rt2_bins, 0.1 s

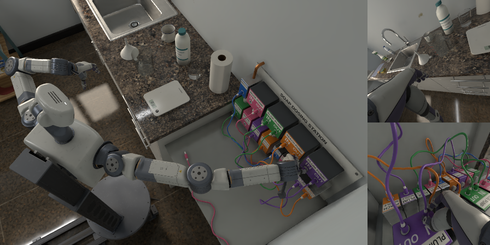R 429 -908 230, 47 -75 -47, 35 65 -68, 1, tips 18 36 124, 16 60 126, 7 45 63, -11 43 56, -22 42 51. L 401 199 272, 0 0 -100, -100 0 0, 96, tips 15 12 123, 21 -106 124, 4 -106 125, -13 -107 122, -28 -104 102. Base. Camera -152 -688 1375, 42 26 -87, 47 -88 -4

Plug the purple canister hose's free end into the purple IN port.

0 127 128 128 128 128 128 255 127 117 132 126 139 132 128 127 131 128 128 131 128 127 130 128 128 128 128 128 128 0 128 128 128 128 128 128 128 128 128 128 128 128 128 128 128 128 128 128
